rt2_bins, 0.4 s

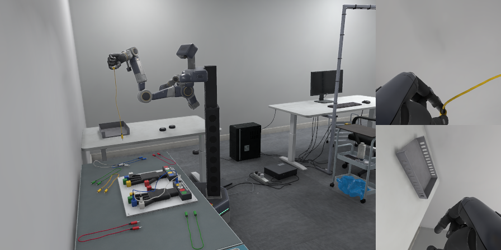R 321 -446 1075, 20 -61 -76, 95 31 0, 11, tips 15 28 124, 15 65 125, 6 44 74, -10 40 66, -21 39 59. L 496 518 1392, -20 92 -35, -98 -21 0, 0, tips 15 -38 124, 17 -58 127, 7 -45 63, -10 -43 56, -22 -42 51. Base. Camera 26 2180 1451, 2 -97 -25, -100 -1 -4

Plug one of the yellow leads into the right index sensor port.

0 128 128 128 128 128 128 225 128 128 128 128 128 128 128 128 128 128 128 128 128 128 128 128 128 141 128 128 128 255 128 128 128 128 128 128 128 128 128 128 128 128 128 128 128 128 128 128
